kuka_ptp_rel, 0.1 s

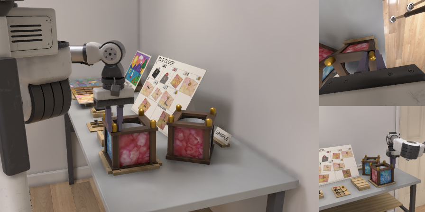R joints -95 94 81 142 80 92 62, 512 117 149, -1 -1 -100, -95 33 1, 20. Torso joints 621. Base. Camera -47 -663 504, 66 69 -29, 73 -69 1

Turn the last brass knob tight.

PTP_REL {A1 0.14, A2 -0.79, A3 -0.29, A4 0.06, A5 0.32, A6 0.87, A7 11.85}
GRIP(0.0)
